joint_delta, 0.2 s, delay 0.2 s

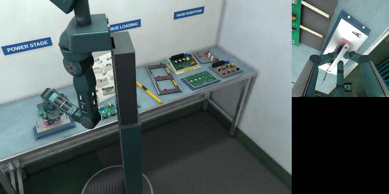R joints 34 -6 122 -24 -80 -143, 317 -214 85, 5 -2 -100, -28 96 -3, 18, tips 0 -18 153, 15 9 152, -15 9 152. Torso joints 741. Base. Camera -27 1003 1145, -15 -77 -62, -98 19 -1

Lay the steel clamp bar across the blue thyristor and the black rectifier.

R500500500500500500505t500497501i502501500m498501500 B500500500
